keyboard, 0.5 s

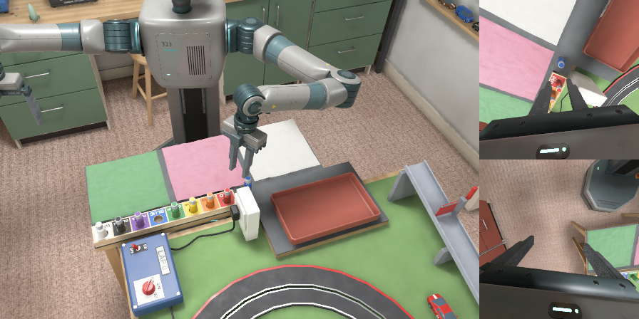R -675 898 950, 0 100 0, 100 0 4, 128. L 11 990 840, -9 99 -11, 79 1 -61, 38. Camera 1130, 1 75 66, 100 -1 0

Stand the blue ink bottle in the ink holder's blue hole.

L> d18 f34 w11
